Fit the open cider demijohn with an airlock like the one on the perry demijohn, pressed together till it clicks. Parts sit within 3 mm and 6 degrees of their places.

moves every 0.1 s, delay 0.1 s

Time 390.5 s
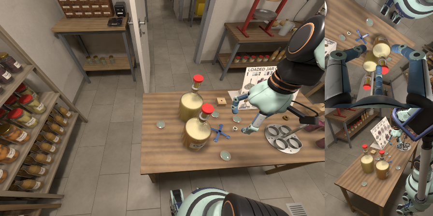C554 R571591304500600500400500495065t500459646i535520646m465520647e544506224

done
